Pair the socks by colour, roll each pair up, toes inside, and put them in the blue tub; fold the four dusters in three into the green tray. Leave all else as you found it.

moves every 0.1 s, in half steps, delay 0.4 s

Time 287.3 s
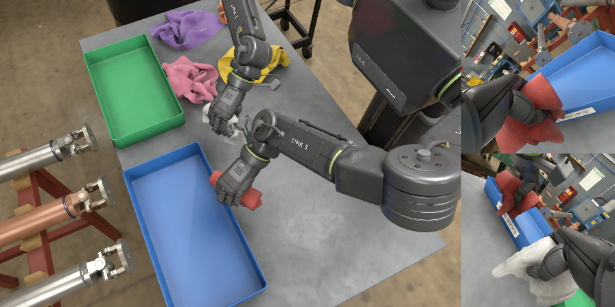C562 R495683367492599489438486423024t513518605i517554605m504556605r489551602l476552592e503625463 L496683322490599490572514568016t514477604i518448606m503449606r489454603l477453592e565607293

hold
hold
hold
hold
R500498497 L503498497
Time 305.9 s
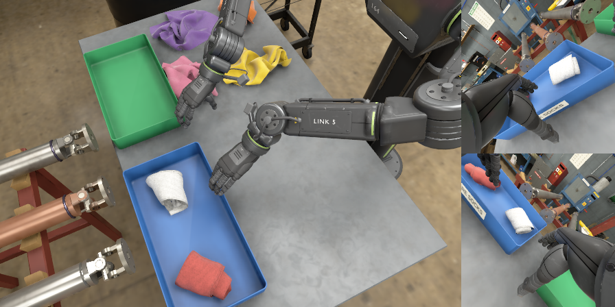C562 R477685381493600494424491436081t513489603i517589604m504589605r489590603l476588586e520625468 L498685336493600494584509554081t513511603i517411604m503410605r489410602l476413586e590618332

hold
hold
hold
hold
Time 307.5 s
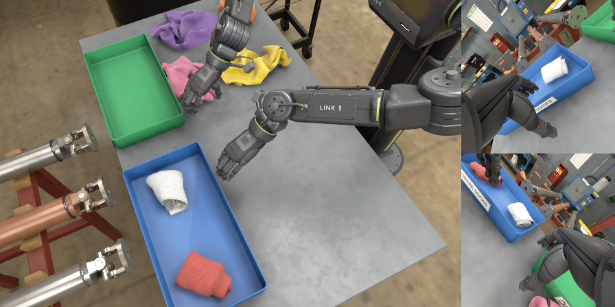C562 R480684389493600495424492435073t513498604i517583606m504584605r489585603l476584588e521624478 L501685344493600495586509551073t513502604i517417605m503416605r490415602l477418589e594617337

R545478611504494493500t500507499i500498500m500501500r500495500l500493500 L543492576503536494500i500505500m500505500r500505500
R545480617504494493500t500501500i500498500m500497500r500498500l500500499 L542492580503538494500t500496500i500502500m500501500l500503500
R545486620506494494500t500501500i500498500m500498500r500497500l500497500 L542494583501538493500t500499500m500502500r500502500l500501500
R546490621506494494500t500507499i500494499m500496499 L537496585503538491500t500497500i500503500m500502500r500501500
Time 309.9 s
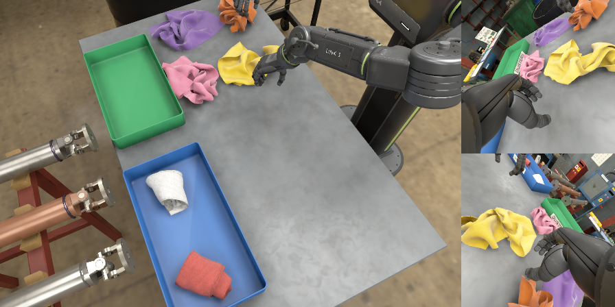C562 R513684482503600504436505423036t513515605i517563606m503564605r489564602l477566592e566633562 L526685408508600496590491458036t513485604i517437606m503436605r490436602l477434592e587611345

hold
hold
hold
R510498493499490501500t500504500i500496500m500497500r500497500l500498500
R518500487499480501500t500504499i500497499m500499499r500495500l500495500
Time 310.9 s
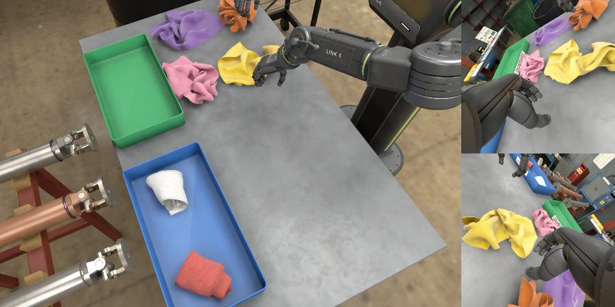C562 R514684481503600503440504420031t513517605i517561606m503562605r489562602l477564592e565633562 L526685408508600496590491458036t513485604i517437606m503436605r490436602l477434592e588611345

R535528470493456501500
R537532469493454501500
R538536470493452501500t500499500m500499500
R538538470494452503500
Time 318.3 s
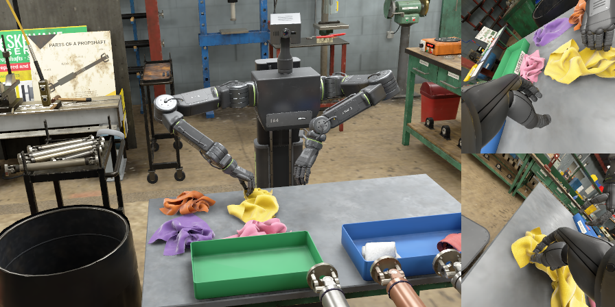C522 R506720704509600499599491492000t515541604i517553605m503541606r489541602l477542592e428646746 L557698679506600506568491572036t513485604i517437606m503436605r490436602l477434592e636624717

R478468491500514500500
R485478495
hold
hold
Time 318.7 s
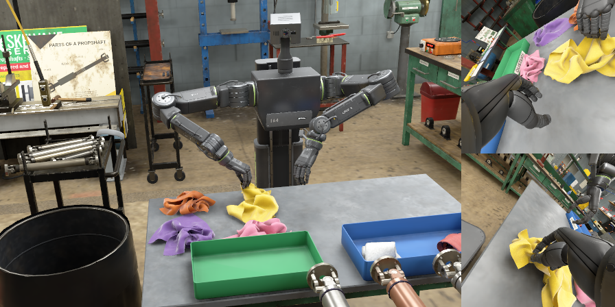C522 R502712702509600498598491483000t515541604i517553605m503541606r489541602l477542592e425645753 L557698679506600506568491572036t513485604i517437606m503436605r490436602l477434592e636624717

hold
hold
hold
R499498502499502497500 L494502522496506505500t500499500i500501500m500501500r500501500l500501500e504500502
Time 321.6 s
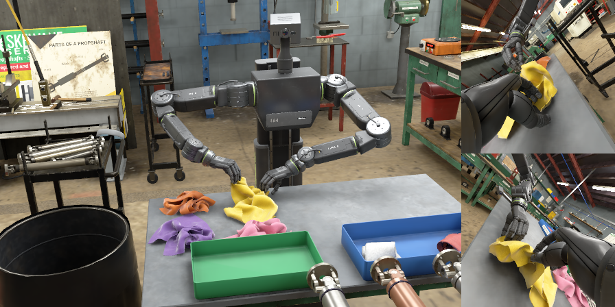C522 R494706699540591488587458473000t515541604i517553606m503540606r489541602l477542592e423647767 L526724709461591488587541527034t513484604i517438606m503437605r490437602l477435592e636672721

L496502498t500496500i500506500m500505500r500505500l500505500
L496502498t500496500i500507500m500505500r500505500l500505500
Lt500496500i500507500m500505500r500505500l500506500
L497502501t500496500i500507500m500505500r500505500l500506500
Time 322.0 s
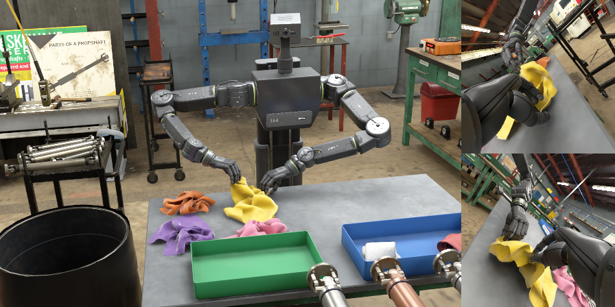C522 R494706698540591488587458473000t515541604i517553606m503540606r489541602l477542592e423647767 L526724709461591489588541526024t513480605i518444606m503443605r490442602l477439592e635672721

L497502501t500495500i500507499m500505500r500505500l501506500
L496502500t500495500i500507499m500505500r500506500l501506500
L496500500t500495500i500506499m500506500r500506500l500506500
L497500501t500495500i500504499m500506500r500506500l500506500
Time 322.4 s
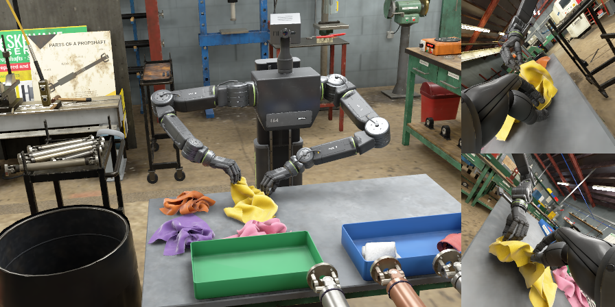C522 R494706698540591488587458473000t515541604i517553606m503540606r489541602l477542592e423647767 L525724708461591489588541526012t513475605i518452606m503449605r490449602l476446592e634672721

L502502501t500494500m500506500r500506500l500506500
L504502502t500493499m500506499r500505500l500505500
Lt500492499
Lt500490497i499506498m500503498
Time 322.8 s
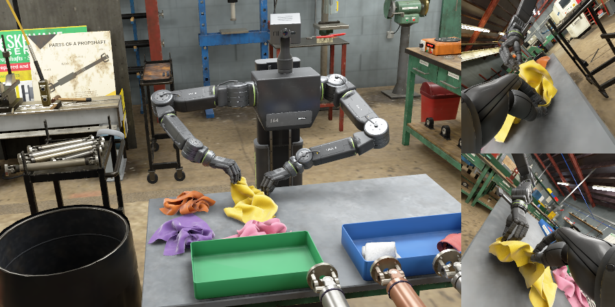C522 R494706698540591488587458473000t515541604i517553606m503540606r489541602l477542592e423647767 L524725708461591489588541526001t513471605i518459605m503456606r490456603l477454592e633672720

Lt501485494i498509496m501504497
Lt502480492i498511495m501506497
hold
hold
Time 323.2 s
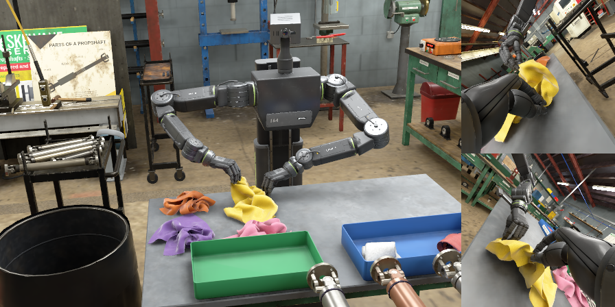C522 R494706698540591488587458473000t515541604i517553606m503540606r489541602l477542592e423647767 L524725708461591489588541526000t513469606i519458605m503459606r490461603l476460592e633673720

hold
R503494504500502500500 L507482504499496497500e504484495
R504490502 L514466503500490496500e508474493
R504486500499504502500 L520452501501486494500
R507484499501504503500 L524448501503484495500
R510482498502508505500 L532446498504482493500
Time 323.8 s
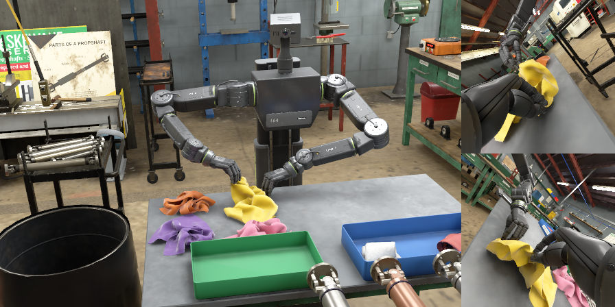C522 R494706698540591488587458473000t515541604i517553606m503540606r489541602l477542592e423647767 L524725708461591489588541526000t513467605i521460605m504460606r490462603l476460592e633673721

R512478497503510508500 L540446495504480493500
R517476497503510508500 L547444490504478491500
R520472496503510508500 L554444486504478491500
R523472494503512508500 L560444482504478491500e537440507
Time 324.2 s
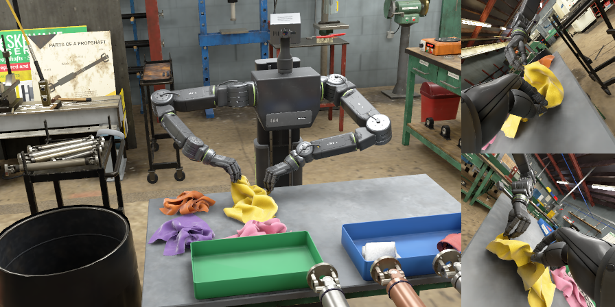C522 R495704698539591487587459471000t515541604i517553606m503540606r489541602l477542592e423647768 L527719708464593487587538532000t513467605i521460605m503460606r490462603l476460592e635668719

R526470493504514511500 L562446482504476491500e539440510
R529470492504514511500 L562446482504476491500e536440513
R529470490504514511500 L562448482504476491500e539442517
R529470490505514509500 L560450482505478494500
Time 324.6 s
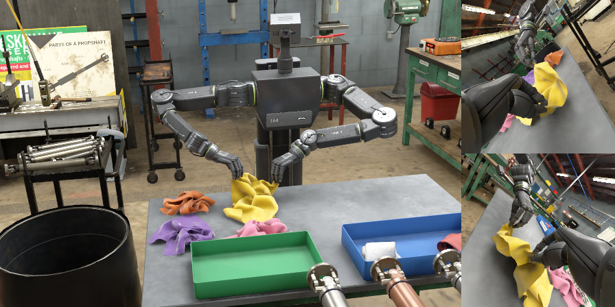C522 R497700697534593487587463466000t515541604i517553606m503540606r489541602l477542592e423646768 L535709706471594485584533544000t513467605i521460605m503460606r490462603l476460592e641660720

R530472488505514509500 L556454481505478494500
R530472488505514509500 L553456483504480495500
R529474485503512508500 L550460484503480495500
R527476486504512506500 L545464486503484495500
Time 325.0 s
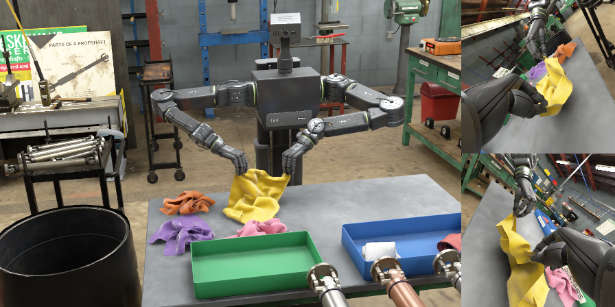C522 R501696695527595487586470458000t515541604i517553606m503540606r489541602l477542592e423645765 L545700702478596484578528556000t513467605i521460605m503460606r490462603l476460592e648650722

R525478490504510506500 L539470488503486495500
R516486494 L527478491504490497500
R510492498
hold
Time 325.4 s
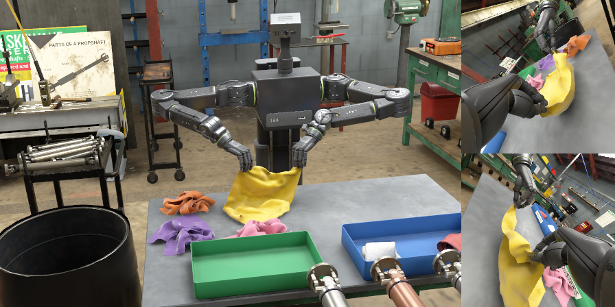C522 R506691693521597488583476450000t515541604i517553606m503540606r489541602l477542592e424644760 L555693699483597484571524566000t513467605i521460605m503460606r490462603l476460592e654643726

hold
hold
hold
L501500503
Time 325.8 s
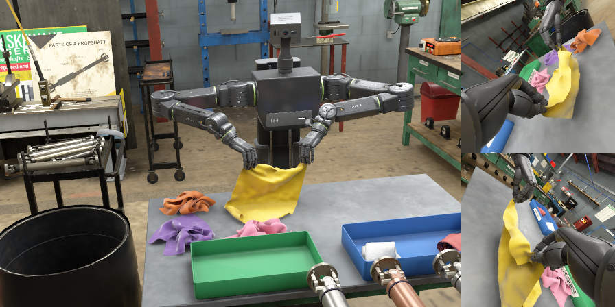C522 R509689691518598489582479446000t515541604i517553606m503540606r489541602l477542592e425643755 L560689697486598485567521571000t513467605i521460605m503460606r490462603l476460592e657639729

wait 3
R506482501499502497500 L510480503496498503500
R511462501495504496500 L520462501494496504500
R516446499495506493500 L529446501493494505500e532470531
R521438499493508492500 L534440499490494506500e531466537
R526434497492508489500 L538436499489494508500e534470545
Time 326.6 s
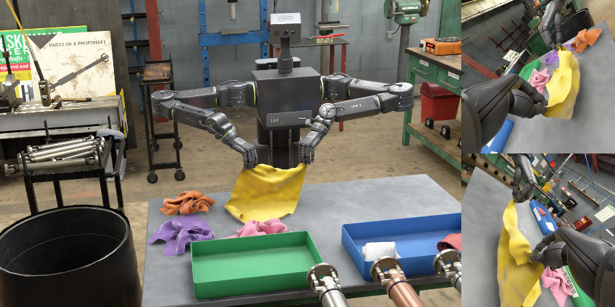C522 R509688691518598488582479446000t515541604i517553606m503540606r489541602l477542592e425643755 L560688697486598484567521572000t513467605i521460605m503460606r490462603l476460592e657639729

R529432494492508489500 L542432496489494508500
R533432492492508489500 L547430494491492509500
R537430489490508488500 L551430491488492510500
R542432487490508488500e510480467 L556432490488492510500
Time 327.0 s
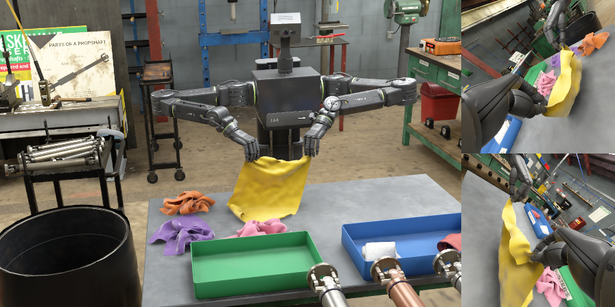C522 R511680690521597485579474444000t515541604i517553606m503540606r489541602l477542592e425642755 L564680697483596480564526572000t513467605i521460605m503460606r490462603l476460592e661635733

R546432487491508487500e512476461 L562434488488492510500
R553434483490508488500e520468450 L568436484489490508500
R559436480490510488500e524470441 L574436481488490507500
R566438474490510488500 L578436476488492507500
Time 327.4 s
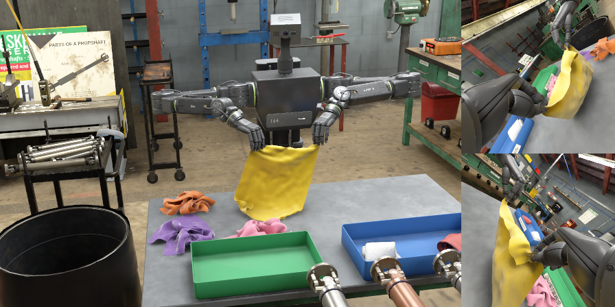C522 R517668688526594479574466442000t515542604i517554606m503540606r489541602l477542592e426641752 L572668695479594473559535573000t513467605i521460605m504460606r490462603l476460592e667632743

R570440470490508488500 L583440471488492507500
R573444469490508488500 L585444468488492507500
R574448467490508488500 L586448466489492508500
R571454464489508490500 L582454464489492508500
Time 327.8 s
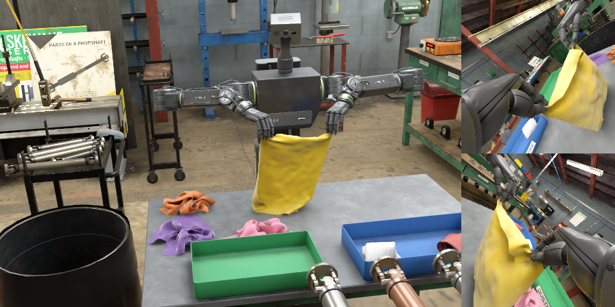C522 R528655684532590471568457440000t515542604i517554606m503540606r489541602l477542592e430635741 L586655691476590464552543573000t513467605i521460605m504460606r490462603l476460592e675631758

R568458462489508490500 L578460463489492508500
R563464457489508490500 L573466460488492505500
R560468456491506491500e556484445 L569468458488494505500
R554474453491504491500e552488452 L565472454491494505500
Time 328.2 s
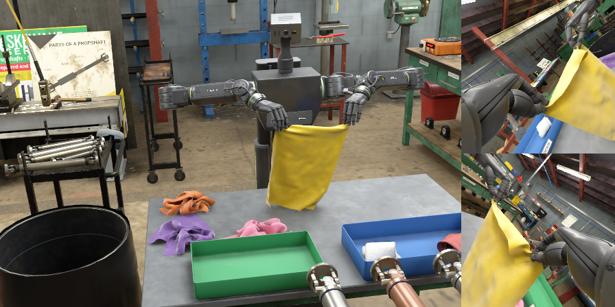C522 R541646678536587465562450439000t515542604i517554606m503540606r489541602l477542592e439630728 L600646685473586457547550573000t513467605i521460605m504460606r490462603l476460592e679633769

R551476454492504494500 L561474452491494505500
R547480454492504494500 L556478454492494503500
R543482452494504495500 L553482455492496503500
R540486455494504495500 L548486457494496504500
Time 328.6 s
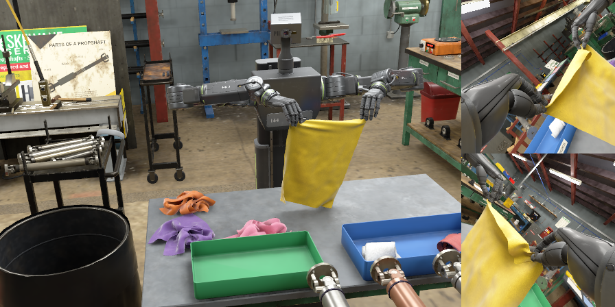C522 R551641671538583460558445440000t515542604i517554606m503540606r489541602l477542592e446628720 L611641678472583452543556571000t513466605i521460605m504460606r490462603l476460592e680634772

R534490459494504495500 L542488460494496504500
R522492473 L527492476
hold
hold
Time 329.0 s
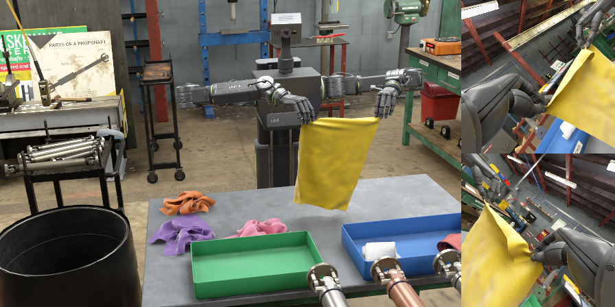C522 R559637662540581456554441441000t515542604i517554606m503540606r489541602l477542592e455626713 L621638669471580448540560570000t513466605i521460605m504460606r490462603l476460592e679634771

R495500502
R495500502
hold
hold
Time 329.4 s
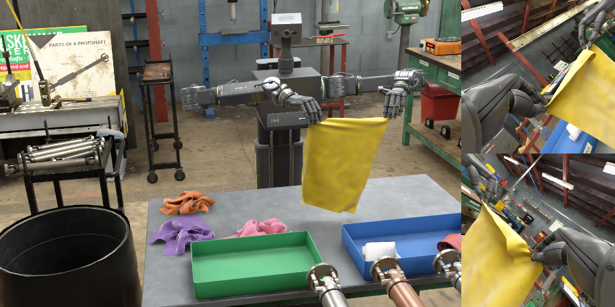C522 R564636657541579454553438441000t516542604i517554606m503539606r489541602l477542592e460627709 L626637665471579446538562569000t513466605i521460605m504460606r490462603l476460592e679635769

L499498502
hold
hold
hold
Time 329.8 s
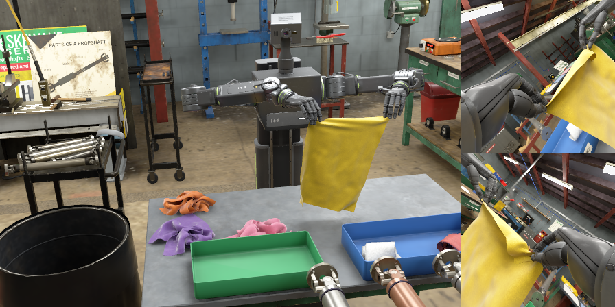C522 R563636657541579454552438441000t516542604i517554606m503539606r489541602l477542592e460627709 L626637665471579446538562569000t513466605i521460605m504460606r490462603l476460592e679635769

hold
hold
hold
hold
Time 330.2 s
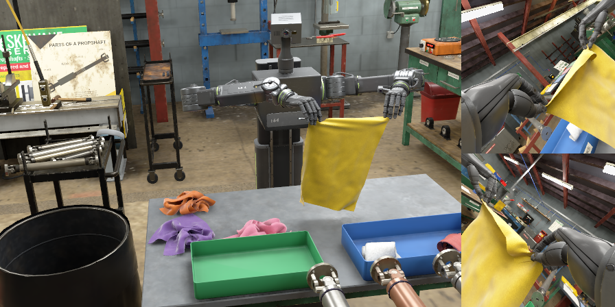C522 R563636657541579454552438441000t516542604i517554606m503539606r489541602l477542592e460627709 L626636665471579446538562569000t513466605i521460605m504460606r490462603l476460592e679635769

hold
hold
hold
hold
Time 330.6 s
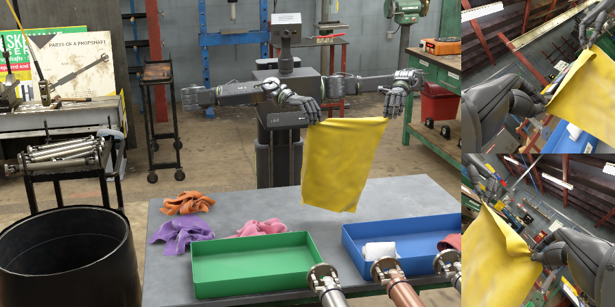C522 R563636657541579454552438441000t516542604i517554606m503539606r489541602l477542592e460627709 L626636665471579446538562569000t513466605i521460605m504460606r490462603l476460592e679635769

hold
hold
hold
hold
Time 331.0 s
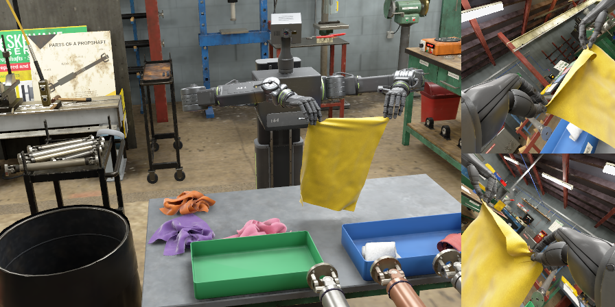C522 R563636657541579454552438441000t516542604i517554606m503539606r489541602l477542592e460627709 L626636665471579446538562569000t513466605i521460605m504460606r490462603l476460592e679635769

hold
hold
hold
R496504489 L497500488
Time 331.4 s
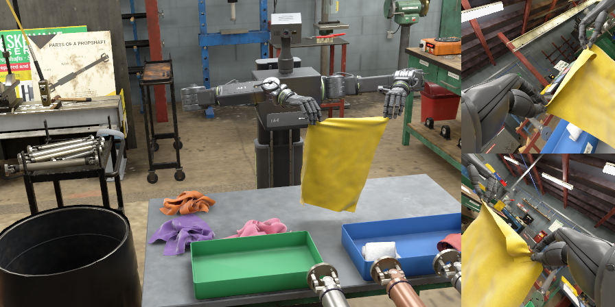C522 R563636657541579454552438441000t516542604i517554606m503539606r489541602l477542592e460627709 L626636665471579446538562569000t513466605i521460605m504460606r490462603l476460592e679635769

R496510476 L497500474e493488474
R496516462 L496502462
R496518458 L495504460
R496522458 L493508459
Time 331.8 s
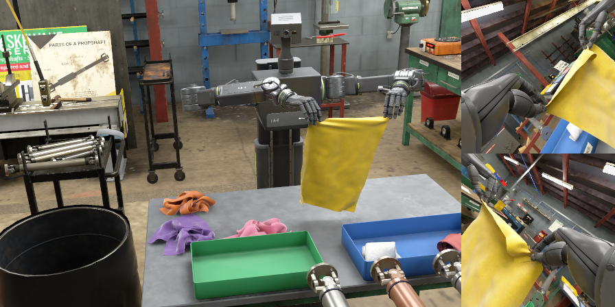C522 R563636657541579454552438441000t516542604i517554606m503539606r489541602l477542592e460627709 L626636665471579445538562569000t513466605i521460605m504460606r490462603l476460592e679635769

R496524458e513510491 L494510457
R496528458e513510491 L497512456
R497530456 L497514456500498500500
R497534456500502500500 L495516455
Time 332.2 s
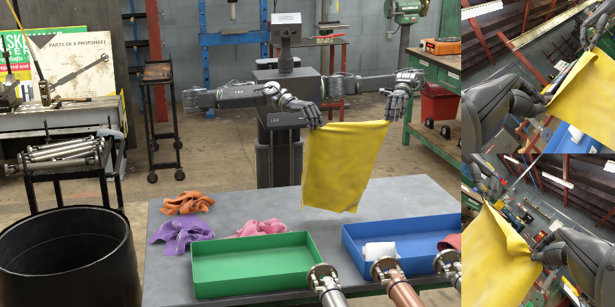C522 R563639651541579454553438441000t516542604i517554606m503539606r489541602l477542592e461628708 L625637658471579446538562569000t513466605i521460605m504460606r490462603l476460592e678633765

R497538456 L495518455
R498542454502502501500 L493522454501500498500
R499548453501500503500 L493528454503500499500
R499552457503500504500 L493534459504500497500
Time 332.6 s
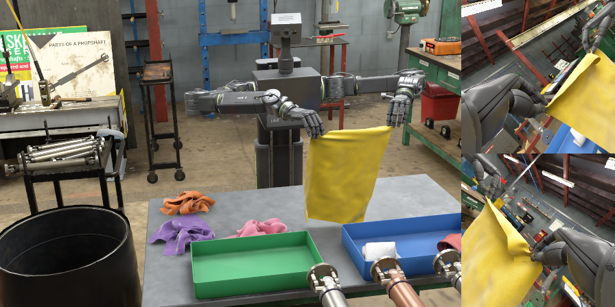C522 R563644643541579454553438441000t516542604i517554606m503539606r489541602l477542592e463630706 L625640650471579446537561569000t513466605i521460605m504460606r490462603l476460592e676633758

R498556468505500504500 L494540466504498497500e483506467
R497560492506500505500 L494546490507498495500e492504485
R495560515508500506500 L493550514510500494500
R496560536509500509500 L494552535512500493500
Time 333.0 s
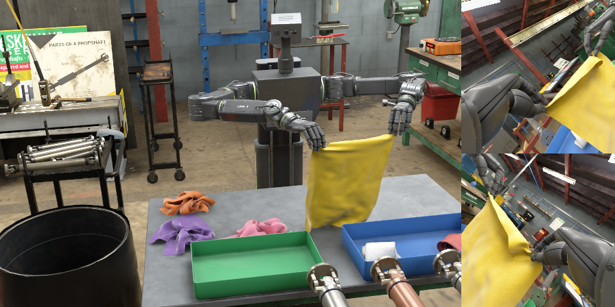C522 R563652634540580455553440440000t516542604i517554606m503539606r489541602l477542592e466634704 L624644642471580447538560570000t513466605i521460605m503460606r490462603l476460592e673634751

R494556544513500511500 L493554546513500491500
R493554550514500513500 L492552549515500492500e511494523
R492552552514500513500e491498505 L492552554515500492500
R492550556514500513500 L491550556518500491500
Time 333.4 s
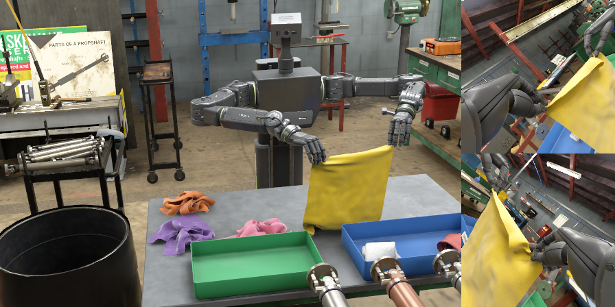C522 R563663633537583458555444438000t516542604i517554606m503539606r489541602l477542592e468638703 L623653640474583451539556573000t513466605i521460605m503460606r490462603l476460592e671635747

R493548559514500511500 L491548560518500491500
R493548559514500511500 L489546559518500491500
R493548559514500511500 L490546557515500492500
R492548556514500513500 L491548556515500492500
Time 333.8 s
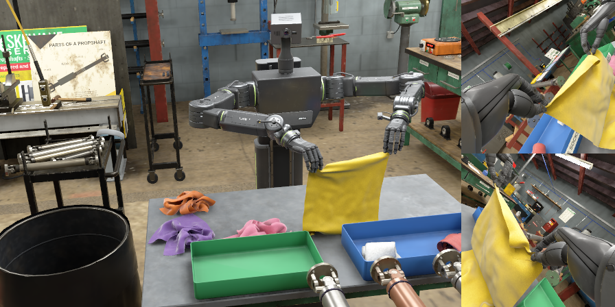C522 R562673641531588464559453434000t516542604i517554606m503539606r489541602l477542592e466640704 L622662648478588458542548577000t513466605i521460605m503460606r490462603l476460592e673634752

R493548555514500513500 L492548554515500492500
R494546553512500512500 L492546554515500492500
R495546551513500511500 L491544551515500492500
R494544548513500511500 L492544549515502492500
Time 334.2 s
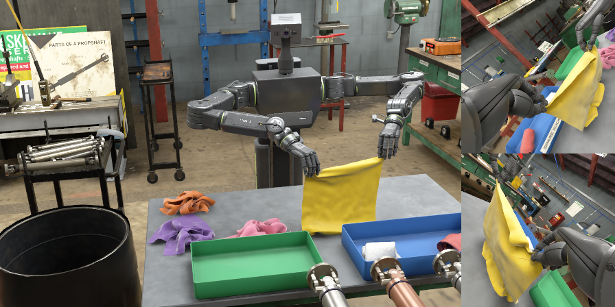C522 R561681651525593472561462431000t516542604i517554606m503539606r489541602l477542592e464641705 L621671658483593466543538582000t513466605i521460605m503460606r490462603l476460592e675635757

R492544547513500511500e504502497 L492544547515502492500
R493542546511500510500 L493542546514500494500e503504508
R494540544511500510500 L491540545512500493500e503500508
R495538542511500510500 L492536543512500493500t501483493
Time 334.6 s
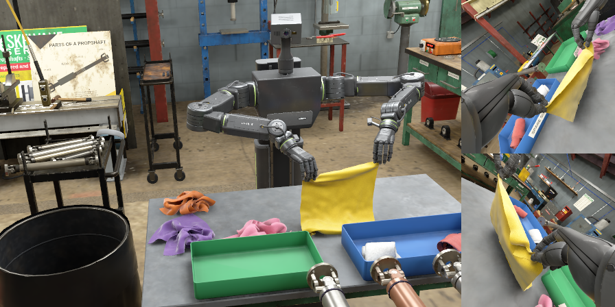C522 R560690660518596479564472428000t516542604i517554606m503539606r489541602l477542592e464643705 L620679667487596474545529585000t513466605i521460605m503460606r490462603l476460592e677637760

R496536540509500509500 L493536541512500493500
R495534538510500507500 L493534537512500495500
R496532536510500507500 L494532535512500495500
R495530533508500506500 L495528533509500495500
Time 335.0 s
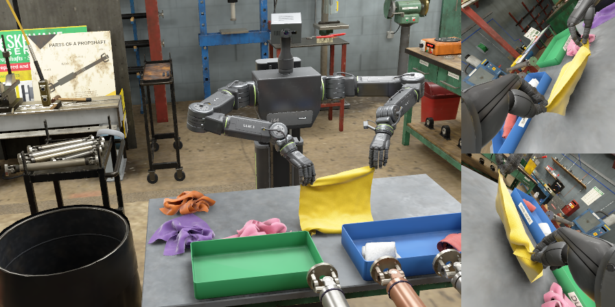C522 R559697668513598485565480427000t516542604i517554606m503539606r489541602l477542592e464643705 L619687675491598482546520586000t513466605i521460605m503460606r490462603l476460592e678638763

R496526531507500508500 L494526530509500495500
R496518522 L496518522
hold
hold
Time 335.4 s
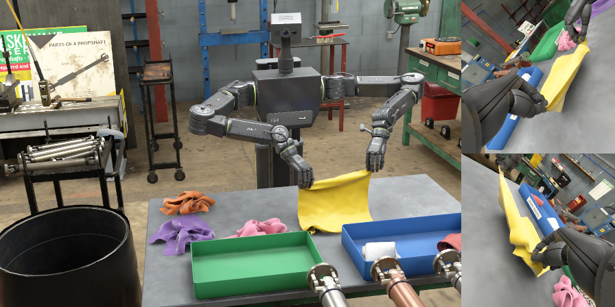C522 R558703675508599491566488426000t516542604i517554606m503539606r489541602l477542592e465646704 L618693682494599489547512588000t513466605i521460605m503460606r490462603l476460592e678639764

hold
hold
R499484488497500496500 L501484489497500501500
R501470476495500493500 L502470477492500503500
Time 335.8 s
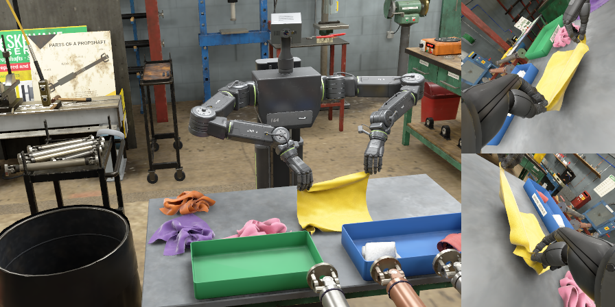C522 R558706678505600493566491425000t516542604i517554606m503539606r489541602l477542592e466647704 L618696685496600492547509588000t513466605i521460605m503460606r490462603l476460592e678640765

R501458465491500491500 L503456466488500505500
R501452461489500490500 L504450460486500506500
R503446457487500489500 L505446458486502506500
R504442455486500489500 L507442454485502508500
R504436451485500486500 L506436452483500507500
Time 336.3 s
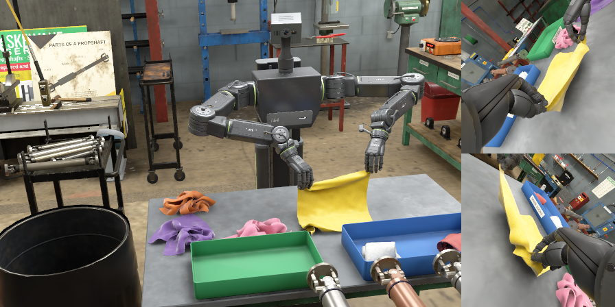C522 R558703675508599492566489426000t516542604i517554606m503539606r489541602l477542592e465646704 L618693682495599490547512588000t513466605i521460605m503460606r490462603l476460592e678639764

R504434451485500486500e495478502 L507432450482500509500e498494490
R503428448483500485500 L507430450480500508500e493484483
R504426446483500485500 L508428448480500510500e493482483
R503424444481500484500 L507424445479500512500
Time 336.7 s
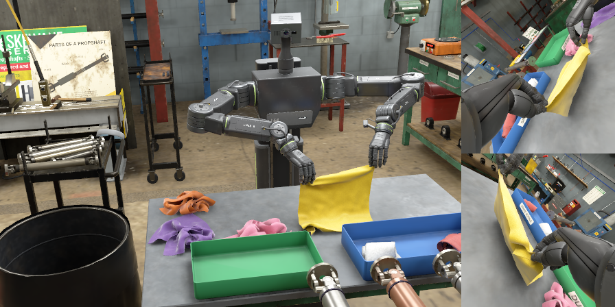C522 R559694667514598484565479427000t516542604i517554606m503539606r489541602l477542592e464644705 L619684674490598482547521586000t513466605i521460605m503460606r490462603l476460592e678638763

R503422444480500481500 L508420444476500513500
R502420441480500481500 L508418442476500513500
R502418441478500481500 L508418442474500512500
R503418444478500481500 L508418444473498514500
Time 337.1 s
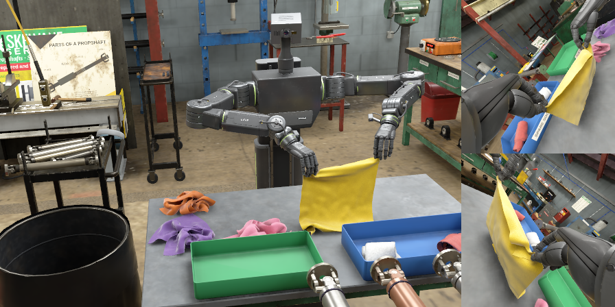C522 R560682658522594475563467430000t516542604i517554606m503539606r489541602l477542592e463640705 L620672665485595471545533583000t513466605i521460605m503460606r490462603l476460592e677635761

R503418448478500481500e505488498 L505418449473498514500
R501418456480500481500 L506416456476498513500e489492477
R502416463479500483500 L504416464476500513500e490492480
R501416471479500483500 L505416471477500511500e491492482
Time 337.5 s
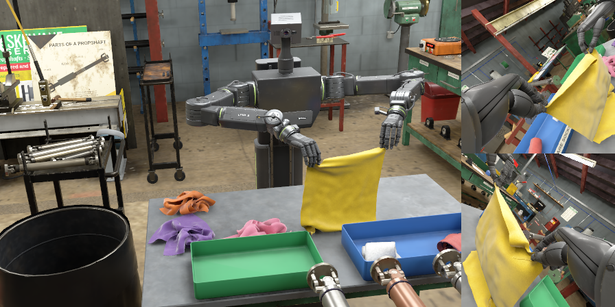C522 R562668647532588465559452434000t516542604i517554606m503539606r489541602l477542592e463638705 L622658654478588459543547577000t513466605i521460605m503460606r490462603l476460592e675634757

R501418476481500484500 L502418477477500511500e491496482
R499418479481500484500 L503420479479500512500e491498482
R498422481483500485500 L503422481480500510500e491498482
R500426487485500486500 L501426485481500511500e490494484
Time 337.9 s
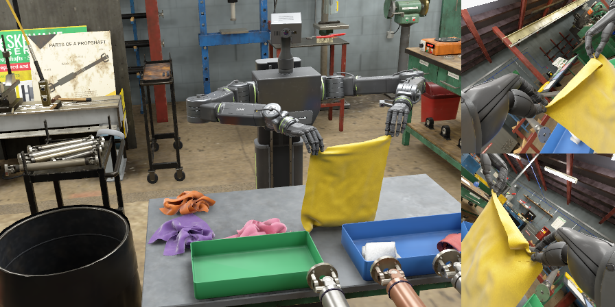C522 R563652638542578454552438442000t516542604i517554606m503539606r489541602l477542592e464635705 L623642645471578445538562569000t513466605i521460605m503460606r490462603l476460592e673632753

R499430488486500487500 L501430489482500509500e492496485
R499434493486500487500 L501434494485498508500
R498442495487502489500 L499442497486498506500
R496462498 L498460499
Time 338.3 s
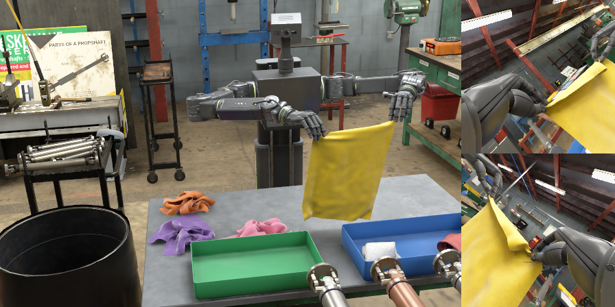C522 R563640634548570447547429448000t516542604i517554606m503539606r489541602l477542592e465635705 L623630641466571438534571562000t513466605i521460605m503460606r490462603l476460592e672632751

R497478501495500496500
L497492501497500501500
hold
hold
